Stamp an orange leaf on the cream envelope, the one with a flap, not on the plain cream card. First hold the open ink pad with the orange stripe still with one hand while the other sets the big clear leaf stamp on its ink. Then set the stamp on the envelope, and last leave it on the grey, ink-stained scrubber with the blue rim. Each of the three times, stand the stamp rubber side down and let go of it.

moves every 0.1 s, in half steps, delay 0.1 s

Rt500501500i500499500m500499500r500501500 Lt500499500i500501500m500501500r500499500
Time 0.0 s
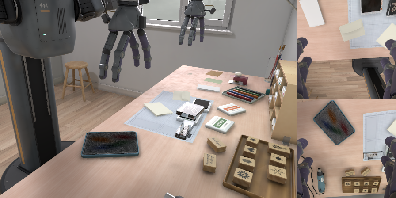C523 R484549415500600500550500587152t522413676i522587676m478587676r478413676e384499378 L553541530500600500451500413151t522588676i522412676m478412676r478588676e485491609

R497508512496490494500t500509500i500491500m500491500r500509500 L499504492500506500500t500491500i500509500m500509500r500491500
R496522530489474489500t500512500i500488500m500488500r500512500 L498512478500514500500t500488500i500512500m500512500r500488500
R494536549481460481500t500511500i500489500m500489500r500511500 L497520466500520500500t500489500i500511500m500511500r500489500
R493546563474448474500t500502501i500497501m500497501r500503501 L497526458500526500500t500492500i500511500m500511500r500489500
R491552573472440470500t500510502i500482503m500482503r500518503 L496530452500532500500t500495500i500511500m500511500r500489500
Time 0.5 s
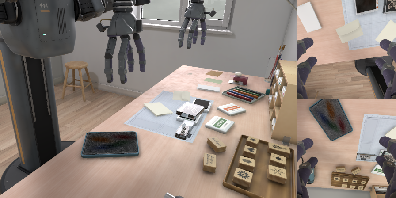C523 R484556425515598488523508597131t522425676i522575676m478575676r478425676e381502377 L553545523500600500438500421128t522574676i522426676m478426676r478574676e487491605

R490556579470436468500t500499499i500498499m500498499r500502499e483520493 L496534446500534500500t500495500i500510500m500510500r500490500
R492558581466434470500t500500498e496520496 L496534444500536500500t500494500i500504500m500504500r500496500
R496558583460432473500t500501499i500499499m500499499r500501499e516520505 L496534444498536498500t500493500i500503500m500503500r500497500
R502554582454434477500t500501500i500504499m500504499r500496499 L496536444498536498500t500500501i500507500m500507500r500493500
R508550582451438484500 L498536444500536500500t500490501i500524500m500524500r500476500
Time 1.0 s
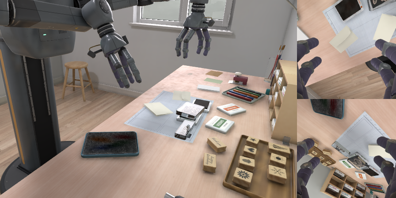C523 R484571447550583476469543585121t522428676i522569677m478569677r478431677e384507377 L552555508500600500415500447110t522566676i522436676m478436676r478564676e492492595

R514550581447442486500 L498534444500536500500t500499500i500501500m500501500r500499500
R518548577443442486500 L498534444498536500500t500487499i500511500m500511500r500488500
R524544574441444490500e597488559 L496534444498536500500t500502499i500487500m500487500r500513500
R532540574437448495500 L496534444498536498500i500491499m500491499r500509499
R541538571436452499500e598506579 L496534446500536498500e513502453
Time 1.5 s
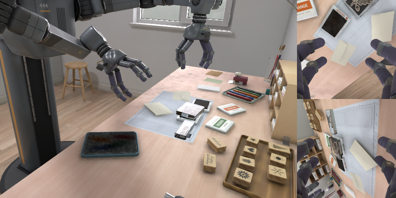C523 R490583468573561469443579523126t522427676i522573676m478573676r478427676e410506392 L551564492500600500402500480101t522561676i522441677m478441677r478559677e497494583

R549534569434454503500e586514582 L498536446500534500500
R553530566432456505500 L498534442500534500500t500501500
R557526566430458507500 L496534442498536498500
R563524565430460509500 L496532446498536498500
R569520565431462513500 L496534446500536500500
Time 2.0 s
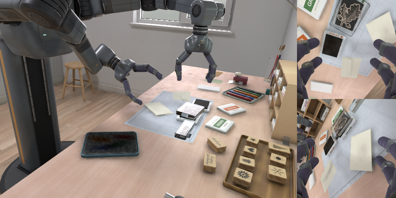C523 R506591486583544466445565447126t522427676i522573676m478573676r478427676e433504420 L550574477500600500401500514107t522563676i522436676m478436676r478564676e499497569

R575514561431466517500 L496534444500536500500
R578510556431468519500e531486594 L496534444498534498500
R576508552435470519500e521524563 L496530450498532498500
R568508547443474518500e513550533 L497526456500530500500
R548506530461482513500e507542514 L497520466500520500500
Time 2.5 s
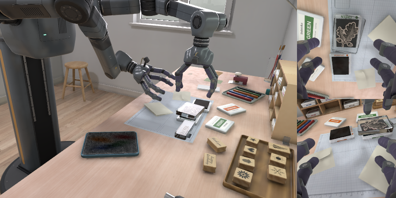C523 R527594502587536466461508408126t522427676i522573676m478573676r478427676e441506442 L550583463499600501411499545107t522563676i522436676m478436676r478564676e500503555

R521502512482490505500e502520500
L498500498498502498500
L496500502
hold
hold
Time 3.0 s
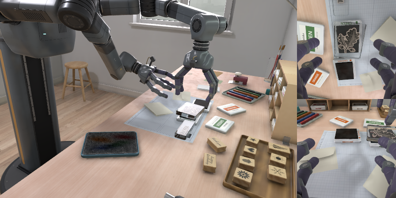C523 R530594504587536467465499406127t522427676i522573676m478573676r478427676e441509443 L549584461500600500412500548107t522563676i522436676m478436676r478564676e500503554

hold
R500500498
R500500498
hold
hold
L498520502500502500500
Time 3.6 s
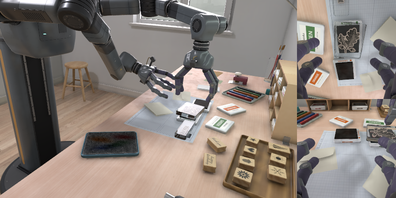C523 R530594504587536467465500406127t522427676i522573676m478573676r478427676e441509443 L549584461500600500412500548107t522563676i522436676m478436676r478564676e500503554

L494540504500506500500
L492554505500508500500
L494556504500506500500
L494552502500504500500
L496540500
